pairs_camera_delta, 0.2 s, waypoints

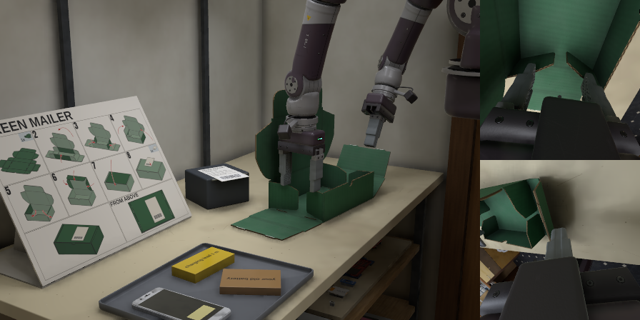R 349 -48 1597, -29 95 -14, 58 29 76, 0. L 136 51 1348, 0 97 24, 76 16 -63, 70. Base. Camera 455, 0 -97 -24

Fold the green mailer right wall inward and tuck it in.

R: position x=-7 y=+22 z=-1 rotation rx=-1.7 ry=-0.5 rz=+2.0 | L: position x=+1 y=+8 z=+1 rotation rx=-0.1 ry=+0.0 rz=-0.2 grip=+1 | base forward=+0 left=+0 turn_left=+0.0
